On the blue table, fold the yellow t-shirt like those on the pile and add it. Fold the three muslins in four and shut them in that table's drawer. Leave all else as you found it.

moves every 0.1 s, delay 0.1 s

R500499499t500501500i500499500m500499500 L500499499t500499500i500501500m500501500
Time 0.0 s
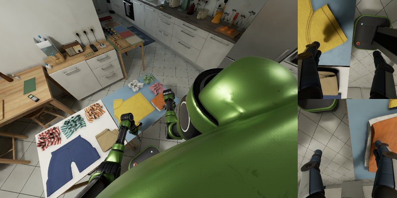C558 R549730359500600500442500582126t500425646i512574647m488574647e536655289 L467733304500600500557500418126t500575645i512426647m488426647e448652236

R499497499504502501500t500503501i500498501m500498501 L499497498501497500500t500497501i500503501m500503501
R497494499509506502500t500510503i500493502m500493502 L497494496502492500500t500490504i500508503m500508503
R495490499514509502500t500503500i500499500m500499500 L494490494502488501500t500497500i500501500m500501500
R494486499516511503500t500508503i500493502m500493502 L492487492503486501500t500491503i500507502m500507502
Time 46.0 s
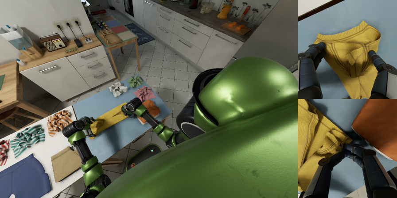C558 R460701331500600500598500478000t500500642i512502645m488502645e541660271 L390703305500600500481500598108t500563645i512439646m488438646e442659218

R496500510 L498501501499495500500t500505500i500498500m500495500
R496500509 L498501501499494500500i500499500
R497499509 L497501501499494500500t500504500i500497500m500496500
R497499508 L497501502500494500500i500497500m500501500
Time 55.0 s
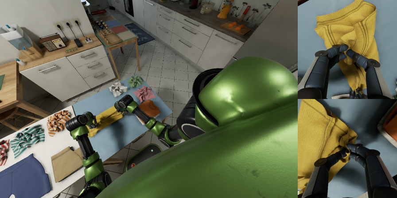C558 R447700337500600500595500470000t500493642i512507644m488507645e531659279 L396695311500600500482500598000t500506642i512493644m488493644e442659221

R503489495 L505485492
R504490495 L504489494
R503492495
R502494497
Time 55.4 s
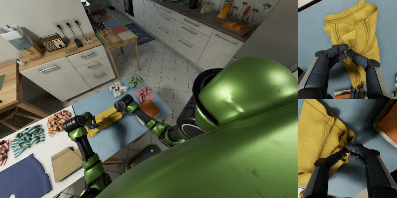C558 R448697336500600500595500470000t500493642i512507644m488507645e532659278 L397690308500600500482500598000t500506642i512493644m488493644e443659219

hold
R501498499
hold
hold
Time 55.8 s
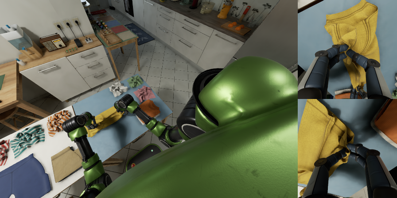C558 R448696335500600500595500470000t500493642i512507644m488507645e532659278 L398690308500600500482500598000t500506642i512493644m488493644e443659219

hold
R502500497 L504498495
R504500495 L507496491500501500500
R505499493 L511494485
R506499492 L514492482500502500500
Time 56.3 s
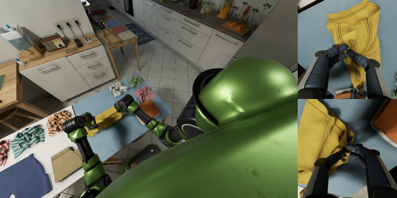C558 R449696334500600500595500470000t500493642i512507644m488507645e532659278 L399689306500600500482500598000t500506642i512493644m488493644e443659218

R507499491 L517492479
R508500490 L518492477500502500500
R508499490 L518494477
R507499490 L518495477500502500500
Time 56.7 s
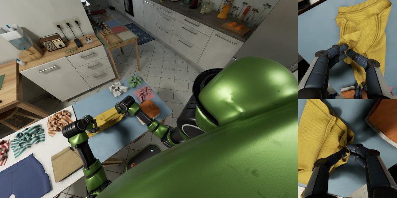C558 R451696331500600500595500470000t500493642i512507644m488507645e535660276 L404687300500600500484500599000t500506642i512493644m488493644e447660213

R507500490 L517498477
R508501491 L517501477500502500500
R508502491 L518506477
R508502491 L518509477
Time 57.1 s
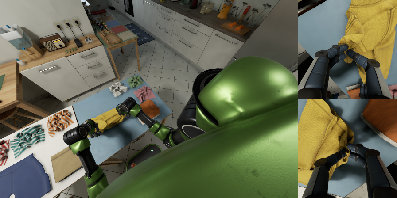C558 R453696329500600500595500470000t500493642i512507644m488507645e538660274 L409686293500600500486500599000t500506642i512493644m488493644e451660205

R508503491 L518511477500501499500
R507504491 L518513478500502499500
R507504492 L517513479
R507505492 L516513481500502500500
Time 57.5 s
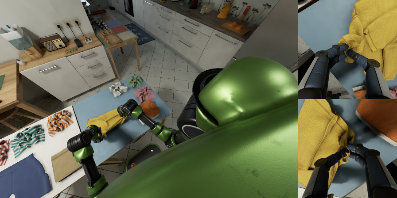C558 R455697326500600500595500470000t500493642i512507644m488507645e540660272 L415690285500600500488500599000t500506642i512493644m488493644e456658196

R507505493 L514513482
R506505493 L513514483500502500500
R506505493 L512515484
R506506493 L512515485
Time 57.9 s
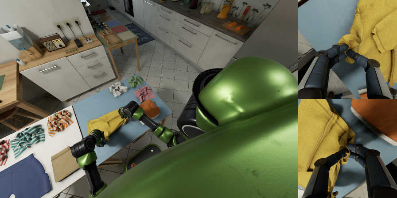C558 R457699324500600500595500470000t500493642i512507644m488507645e543660270 L420695280500600500490500599000t500506642i512493644m488493644e460657188

R505506494 L511514486500501500500
R505505494 L510513487
R504504495 L508510490500502500500
R504503495t500514492i500487494m500487494 L506508492t500486493i500512495m500512495
